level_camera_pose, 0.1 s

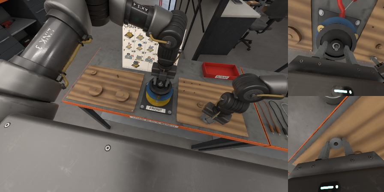R 358 573 190, 0 100 0, -75 0 66, 39. L 93 447 355, 0 100 1, 98 0 -22, 54. Base. Camera 588, 0 86 52, 100 0 0
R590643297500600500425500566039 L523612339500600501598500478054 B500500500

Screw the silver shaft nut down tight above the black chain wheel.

R590643297500600500425500566029 L519603339
